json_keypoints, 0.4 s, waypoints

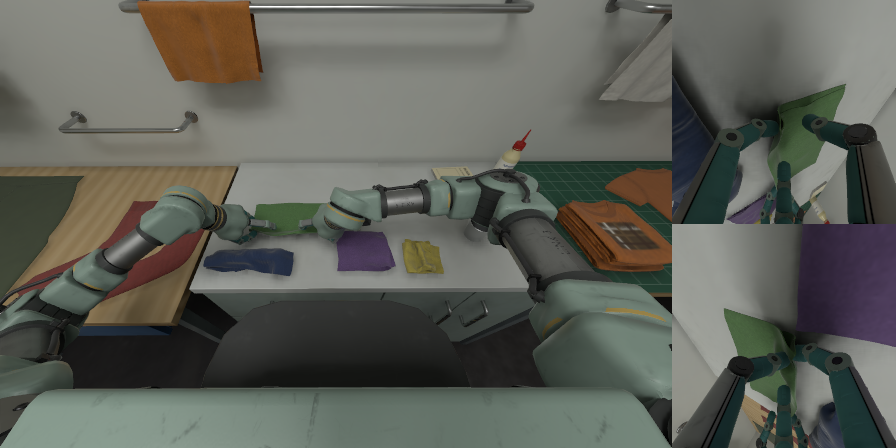R 502 39 446, 45 26 -85, -83 47 -30, 31, tips 0 -1 143, 13 8 146, -47 27 147. L 498 236 447, 46 -26 -85, 82 50 29, 52, tips 0 32 147, 13 -8 147, -47 -27 147. Base. Head 0 52. Camera 101 1 973, 62 0 -79, 0 -100 0
{"right": {"points": [447.7, 8.0, 548.2, 522.8, 27.1, 453.2, 480.9, 51.1, 438.3], "thumb": [0.0, -0.5, 142.9], "index": [13.0, 8.2, 145.8], "middle": [-46.8, 26.9, 146.8]}, "left": {"points": [443.3, 267.7, 548.9, 527.7, 254.4, 457.2, 468.9, 218.5, 436.5], "thumb": [0.0, 32.1, 146.5], "index": [13.3, -7.8, 146.5], "middle": [-47.0, -27.0, 146.7]}, "base": [0.0, 0.0, 0.000], "head": [-0.002, 0.902]}

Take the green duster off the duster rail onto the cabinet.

{"right": {"points": [447.6, 8.1, 548.2, 524.5, 26.2, 453.8, 479.2, 52.1, 437.7], "thumb": [0.0, -6.6, 144.1], "index": [13.0, 8.2, 146.8], "middle": [-47.1, 27.0, 146.8]}, "left": {"points": [443.3, 267.7, 548.9, 530.7, 256.3, 458.3, 465.8, 216.7, 435.4], "thumb": [0.0, 43.3, 146.9], "index": [13.7, -7.9, 146.7], "middle": [-47.4, -27.1, 146.7]}, "base": [0.0, 0.1, 0.000]}
